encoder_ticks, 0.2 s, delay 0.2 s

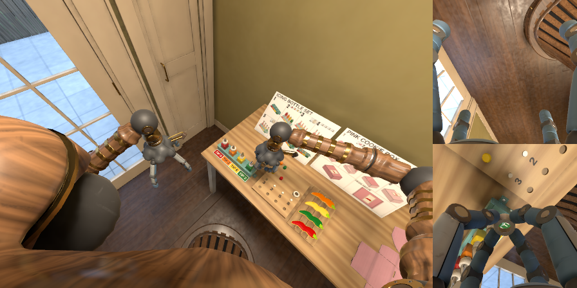R joints 43 69 -108 115 64 -84 -64, 543 -109 163, 0 0 -100, -77 64 0, 28, tips 0 -24 178, 24 0 179, 0 23 179, -24 0 179. L joints -82 -52 77 147 58 -115 136, 365 340 268, -1 0 -100, 0 -100 0, 195, tips 0 110 179, 110 0 179, 0 -110 179, -110 0 179. Torso joints 522. Base. Camera 103 21 935, 53 16 -83, 29 -96 0
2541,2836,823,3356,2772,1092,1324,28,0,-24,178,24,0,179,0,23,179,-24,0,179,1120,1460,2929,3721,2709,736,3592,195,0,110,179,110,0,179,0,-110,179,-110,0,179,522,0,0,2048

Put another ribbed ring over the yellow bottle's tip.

2425,2903,822,3283,2847,1154,844,13,0,-17,174,12,0,173,0,11,173,-12,0,172,1121,1460,2929,3721,2708,736,3591,195,0,110,179,110,0,179,0,-110,179,-110,0,179,523,0,0,2048
